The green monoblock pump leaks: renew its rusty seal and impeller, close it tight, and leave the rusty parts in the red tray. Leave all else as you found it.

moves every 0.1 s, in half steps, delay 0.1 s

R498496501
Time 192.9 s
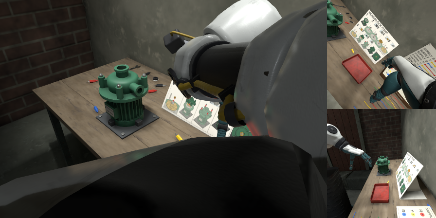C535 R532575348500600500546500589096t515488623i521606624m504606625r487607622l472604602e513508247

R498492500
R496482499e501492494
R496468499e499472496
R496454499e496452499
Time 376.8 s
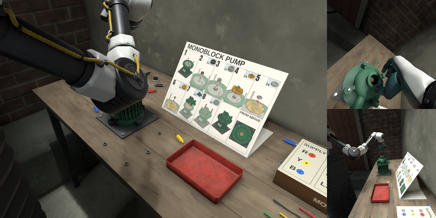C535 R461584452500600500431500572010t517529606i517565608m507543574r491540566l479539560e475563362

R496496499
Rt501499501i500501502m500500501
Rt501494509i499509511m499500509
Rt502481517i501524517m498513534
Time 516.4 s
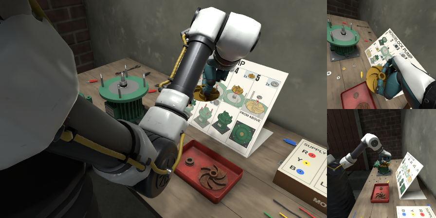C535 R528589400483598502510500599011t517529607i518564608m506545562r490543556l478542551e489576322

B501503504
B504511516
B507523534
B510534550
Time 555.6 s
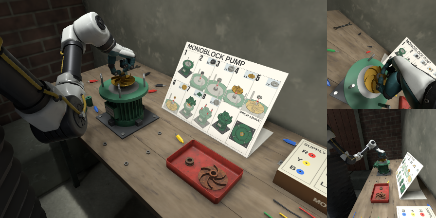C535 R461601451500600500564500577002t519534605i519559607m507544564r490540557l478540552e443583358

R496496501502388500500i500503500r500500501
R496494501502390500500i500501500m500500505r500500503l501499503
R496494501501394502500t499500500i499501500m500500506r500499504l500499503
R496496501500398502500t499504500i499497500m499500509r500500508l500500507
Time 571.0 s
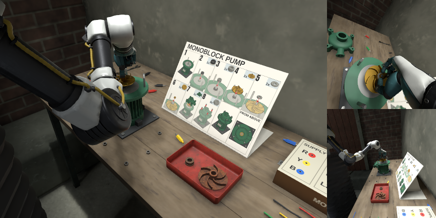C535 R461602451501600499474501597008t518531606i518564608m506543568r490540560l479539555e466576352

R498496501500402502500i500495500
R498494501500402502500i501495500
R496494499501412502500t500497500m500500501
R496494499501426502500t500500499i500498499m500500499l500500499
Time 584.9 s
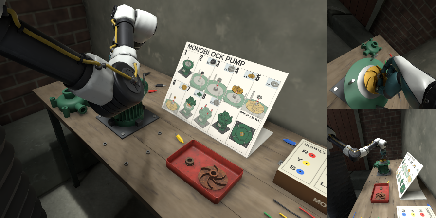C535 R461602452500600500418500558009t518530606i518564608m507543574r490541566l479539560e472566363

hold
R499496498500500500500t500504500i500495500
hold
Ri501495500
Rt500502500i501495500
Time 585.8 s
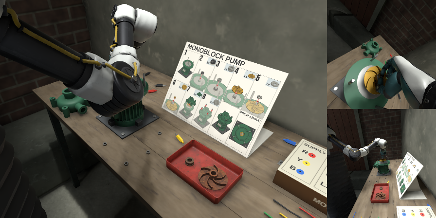C535 R460602452500600500418500557003t518532606i519557608m507543574r490541566l479539560e472566363

R499498498500504500500t502516491i503485490m500500497l501500497
R499502498500510500500t502517491i504483490m500500497r500500497l501501497
R500506498500520500500m500500497r500500497
R500510498500532500500m500500497l500500498
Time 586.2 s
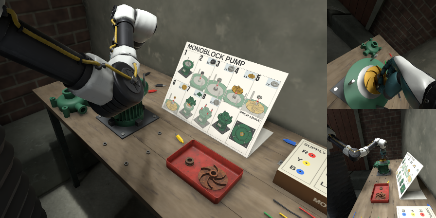C535 R461602452500600500420500560002t518534606i519557608m507543570r490541562l479539556e472566362

R500510498500540500500i504483489m500500497r500500497l500500498
R502510499498542500500
R502512499498544500500m500500497r500501497l500501498
R502512499498544500500
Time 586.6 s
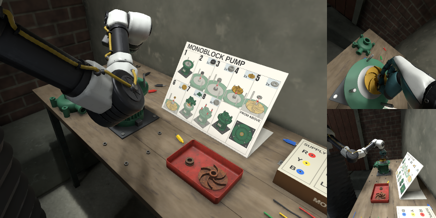C535 R460602452500600500438500578002t515534606i518558608m507543566r490541559l479540554e473569357

R502512499500538500500
R504512499498528500500m500501498r500501499l500501499
R504512499498520500500
R504512499498518500500t509517490m500501499l500501499
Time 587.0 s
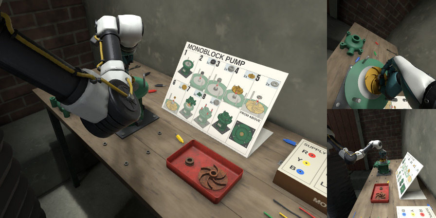C535 R460602452500600501459499591002t512534606i518558608m507544564r490542557l478541552e471572353

R504512499498516500500r499501499
R506512500498516500500
R506512500498516500500
R506512500498518500500
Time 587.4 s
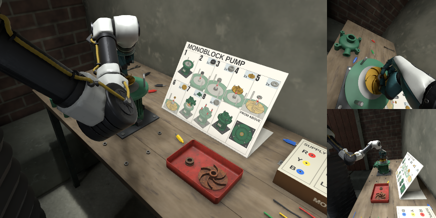C535 R460602452500600501469499595002t512534606i519558608m507545563r490543556l478542551e470573352

R506512500498518500500
R506512500498516500500
R506510500496516499500t510518490i503483490
R506510500496516499500
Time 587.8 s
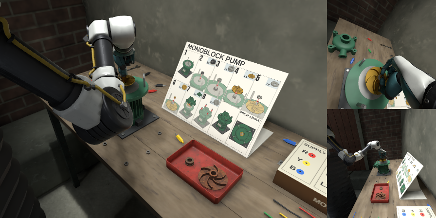C535 R460602452499600501479499598002t512534606i519558608m507545563r489543556l478542551e468575351

R507510498498522500500
R507510498498534500500
R507510498498542500500
R509508496499546498500
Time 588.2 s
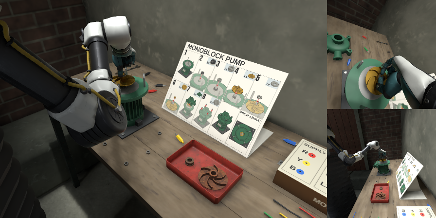C535 R460602452499600501495499600001t520534606i520556607m507545563r489543556l478542551e463577351

R510508494499544498500
R511506490498544500500t497509496i502486492
R511506490498546500500t498509496
R511506490498544500500t498509495
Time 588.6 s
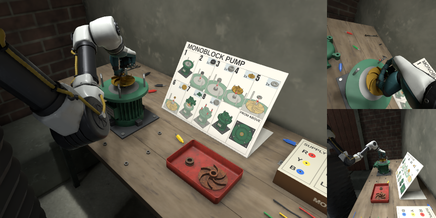C535 R460602452499600501527499596000t522543602i520554606m507545563r489543556l478542551e454581353

R511506488496544499500t499511494i503484490
R511506488496544499500
R511506488499544498500
R510506486499544498500t498512493i503485491
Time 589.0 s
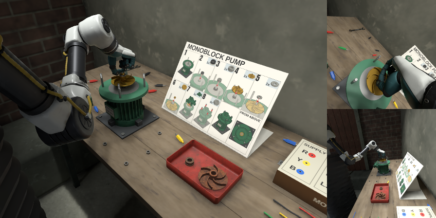C535 R460602453499600500555500583000t522542603i519552606m507545563r489543556l478542551e444583357

R508506483498544500500
R508506483498546500500
R508506483498536500500t499513492
Ri503485491
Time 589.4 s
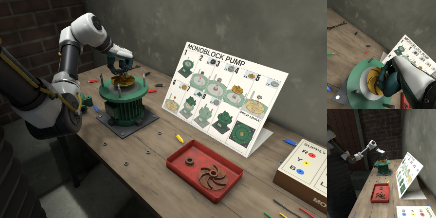C535 R460602453500600501578500562000t521542604i520551606m507545563r489543556l478542551e437582361

R509506482
Ri503485490
Rt499514491
hold
R499496496500500500500
hold
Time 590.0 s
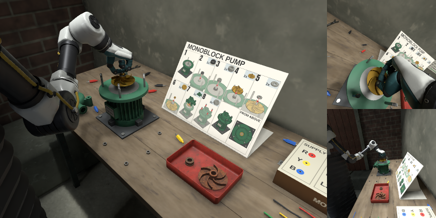C535 R460602453500600501583500556000t522542604i520551607m507545563r489543556l478542551e435582362

Rt499513491i503486490
hold
Ri503487490
R499496498t499512491i503488490m500501499r500501499l500500499
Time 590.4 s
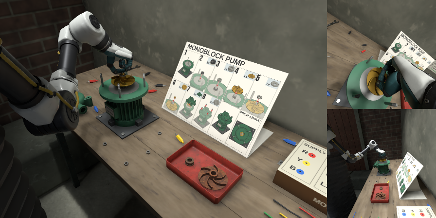C535 R460602453500600501583500556000t521542605i520550607m507545563r489543556l478542551e435581363

Rt498507494i502492494m500501498r500501498l500501498
Rt497502497i501497497m500501497r500501498
Rt497497500i500502500r500501498l500501498
Rt497496501m500500501r500500501l501499501
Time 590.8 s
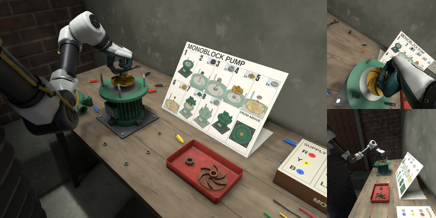C535 R460602453500600501583500556000t521541604i519551606m507546561r490544554l478543549e435581363

Ri500502501m500499504r500499503l501498503
Rm500498506r500498505l501498504
Rt499500500i500499500l501499504
Rt500501500m500499503r500499503
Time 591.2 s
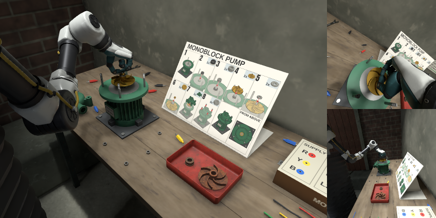C535 R460602453500600501583500556000t518537605i520553607m507545564r490542557l478541552e434581363

Rm500500502
Rt499498501i499504501m499500504r500500502l500500502
Rt499493502i498510501r500499505
Rt499491503i498513501m500500502l501498504
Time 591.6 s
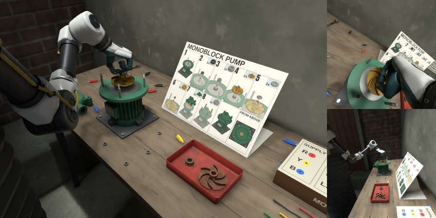C535 R460602453500600501583500556000t518537605i519554607m506544569r490541561l478541555e434581363

Rm500500502r500498503l501498503
Rt500497500m500500502r500500502l500499503
R499496496500492500500i500501500m500500504
R503494488498472500500m500500502
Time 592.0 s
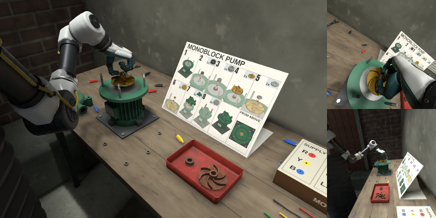C535 R460602453499600501582500557010t517529607i517566608m506544572r490540565l479539559e434581363

R506494485499454498500i500499500m500500502
R504494491500440498500
R499496496500432500500t500501500
R498496500500426500500
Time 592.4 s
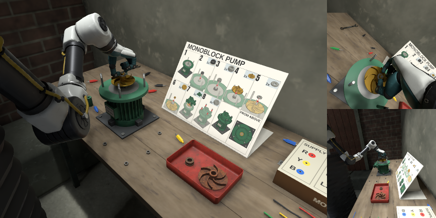C535 R461601452501600500557500582010t517529606i517565608m506543574r490540566l478539559e442583357

R498496501500422500500
R498496501500422502500
R496496499500422502500
R496494499501426502500
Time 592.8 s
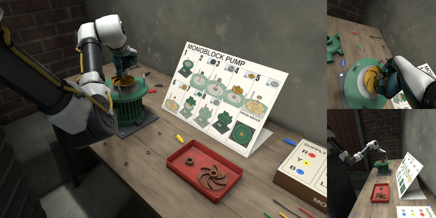C535 R461601452501600499504501600009t517530606i517565608m506543574r490540566l478539559e459579352

R498496500501432502500
R498496501501440502500
R498496501500454502500
R498494501500476500500
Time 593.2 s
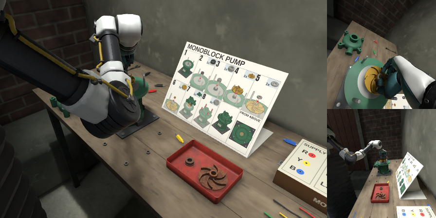C535 R461601452500600500457500590009t517530606i517565608m506543574r490540566l478539559e471572353

R498496500500492500500
hold
hold
hold
R499498498
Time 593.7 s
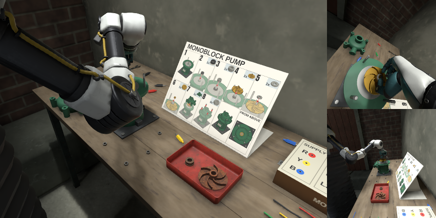C535 R461601452500600500451500587009t517530606i517565608m506543574r490540566l478539559e472570354

hold
R498498500
R500498500
hold
hold
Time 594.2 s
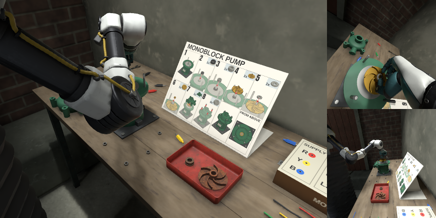C535 R461601452500600500451500587009t517530606i517565608m506543574r490540566l478539559e472570354

hold
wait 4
R497496497500490500500
R497498497500482500500
R499498498500478500500
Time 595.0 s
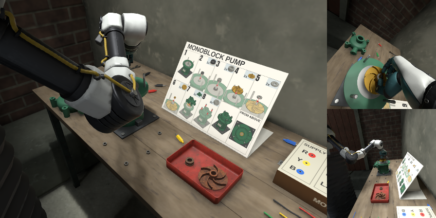C535 R461601452500600500447500585009t517530606i517565608m506543574r490540566l478539559e473570355

R498496500500478500500
R498496500500484500500
hold
hold
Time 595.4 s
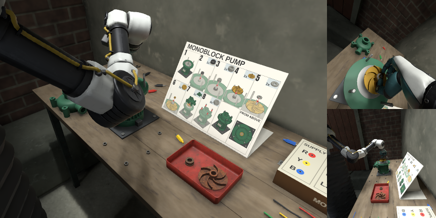C535 R461602452500600500437500577009t517530606i517565608m506543574r490540566l478539559e473568357

hold
Rt500504500i501494500
hold
Ri501494499
Rt500499500i500494499
Rt500497500i500495500
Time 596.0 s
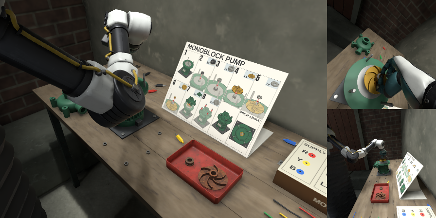C535 R461602452500600500437500577003t517533607i518559608m506543574r490540566l478539559e473568357

Rt500501499i500498499
Rt501509496i502492495m500500498r500500498l501500498
Rt502515492i503487490m500500497r500500497
R499498498500504500500t502516491i503484489m500500497r500500497l501501497
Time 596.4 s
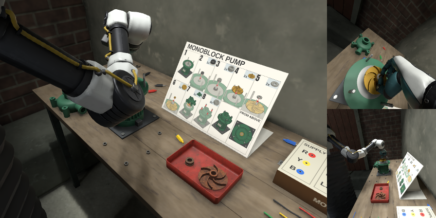C535 R461602452500600500437500577002t517533606i518557608m506543574r490540565l479539559e473568357

R497502497500510500500t502517491i503482488m500500497r500500497
R497504497500520500500m500500497r500500497l501500498
R497508495500532500500m500500497r500500497l500500498
R499510496500540500500m500500497r500500497l500500498
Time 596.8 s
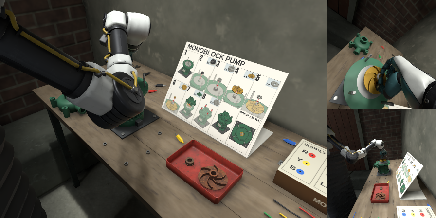C535 R461601452500600500443500582002t517534606i519558608m506544569r490540562l479540556e473569356

R499510498500542500500
R499510498498544500500m500500497r500501497l500501498
R499510498498546500500
R499510498498546500500
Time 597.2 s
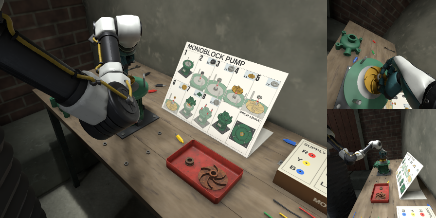C535 R461601452500600501469499595002t514534606i519558609m506544566r490540559l479540553e470573352

R499510498498544500500t507517491m500501498r500501499l500501498
R499510498498544500500
R497510497498544500500
R497510497498544500500m500501499r499501499
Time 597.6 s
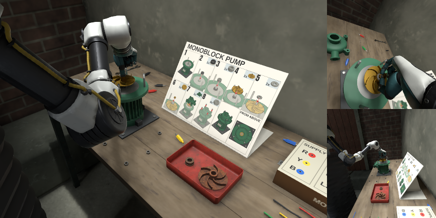C535 R461602452500600501500499600002t514534606i519558609m506544563r490542557l478542551e463578351

R495508497498544500500
R494508499498544500500
R495508497498544500500
R495508497498544500500
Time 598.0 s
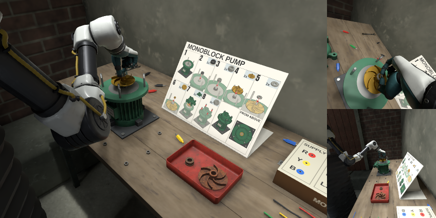C535 R462602452500600501531500595002t514534606i520557608m506545562r490543556l478542551e453581353

R497508497498544500500
R497508497498544500500
R497508495498544500500t510517490
R497508495498538500500
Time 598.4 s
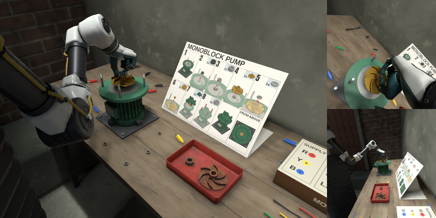C535 R461602452500600501558499581002t512534606i520558609m506545562r490543556l478542551e444583357

R497508495500528500500
R498498500500498500500
hold
hold
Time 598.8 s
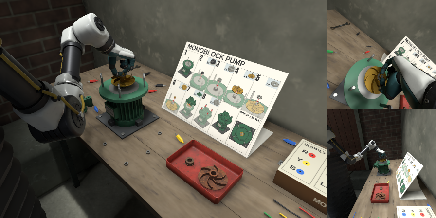C535 R461602452500600501570500572002t512534606i520558609m506545562r490543556l478542551e440583359

hold
hold
Rt510515492i502484490
Rt505507497i501493496
Rt500499500i500501500
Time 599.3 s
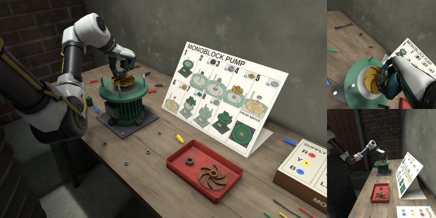C535 R461602452500600501568500574002t512534607i520558609m506545562r490543556l478542551e441583358

Rt499497501i501503500
Rt499495501i500505500
Rt501493500i499508500m500499504r500500503l500499503
Rt504494499i498507499m500498507r500499504
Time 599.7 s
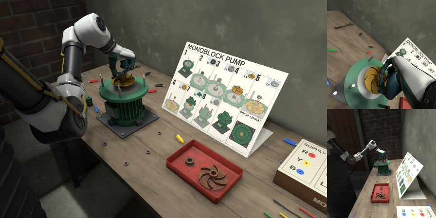C535 R461602452500600501568500573006t512531607i520560609m506545562r490543556l478542551e440583358

R499496498t505497499i498503499m500498507r501497504l501498506
R499494498t503502500m500500507r500499505l500499504
R499480498i499499500m500500505r500499505l500500503
R496462499500498500500r500500504l500500502
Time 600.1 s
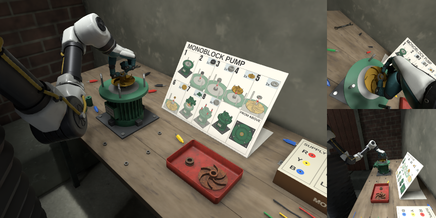C535 R461602452500600500568500573013t517526606i518566608m506543571r490540561l478540556e440583358

R480454507500484500500i500499500
R455460516500466500500r500500502l501500501
R428478525500454500500r500500501l501500501
R409496533500446500500
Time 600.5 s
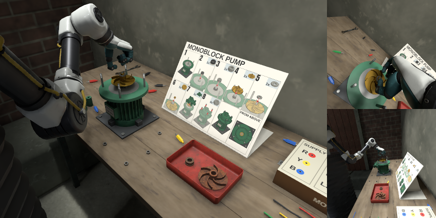C535 R457594453500600500559500581010t517529607i518565608m506543574r490540565l478540558e439582361

R403514536500444500500
R404524536500446500500l500499501
R407532535500448500500
R411536534502450500500
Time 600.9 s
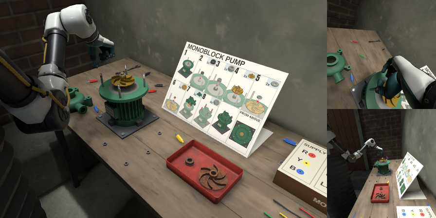C535 R437597461500600500523500597010t517529607i518565608m506543574r490540566l479539559e428581365

R412540532502448500500
R410546531500446500500
R412548532500446500500
R414550530502442500500
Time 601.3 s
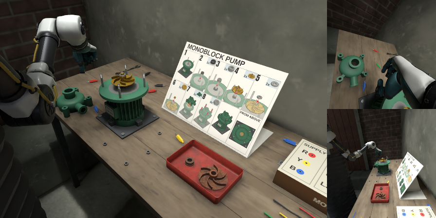C535 R419606468501600500485501599010t517529607i518565608m506543574r490540566l479539560e419578368

R419552527501440502500
R424550524500442502500
R437542519500450500500
R457528514502464500500
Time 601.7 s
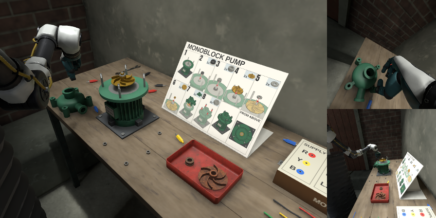C535 R401617474500600499445501583010t517529607i518565608m506543574r490540566l479539560e415572377

R478514505502480500500
hold
hold
hold
